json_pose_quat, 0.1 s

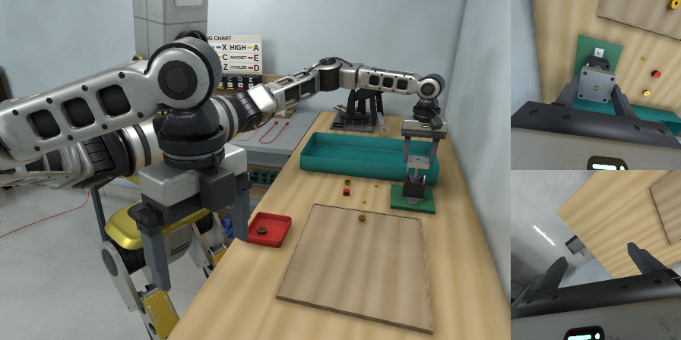R 462 -257 1098, 0 0 -100, 0 100 0, 110. L 417 560 939, 0 0 -100, -91 -41 0, 57. Base. Camera 758 -473 1369, -63 65 -42, 73 68 -3
{"right": {"position": [0.462, -0.257, 1.098], "rotation": [0.000, 0.000, -1.000, 0.000], "gripper": 0.110}, "left": {"position": [0.417, 0.560, 0.939], "rotation": [0.001, -0.838, 0.545, 0.000], "gripper": 0.057}, "base": [0.000, 0.000, 0.000]}

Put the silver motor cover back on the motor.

{"right": {"position": [0.462, -0.257, 1.099]}, "left": {"position": [0.417, 0.560, 0.924], "rotation": [0.002, -0.838, 0.545, -0.001], "gripper": 0.046}}
